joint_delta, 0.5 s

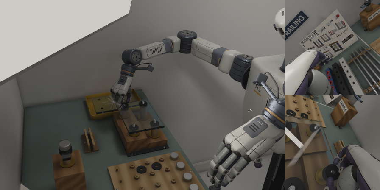R joints 101 73 -102 94 111 -56 -31, 552 -366 910, 0 0 -100, 69 72 0, 20, tips 17 22 107, 17 70 108, 6 44 66, -10 41 60, -21 40 54. L joints 107 68 -63 116 87 -101 46, 460 306 1135, 0 0 -100, -100 0 0, 96, tips 15 12 123, 21 -106 124, 4 -106 125, -13 -107 122, -28 -104 102. Torso joints 593. Base. Camera 798 692 1596, -26 -83 -50, -96 30 0

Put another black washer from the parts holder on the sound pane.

R488500498500499512495497t500501499i500497499m500500500r500500500l500500500 B500500500
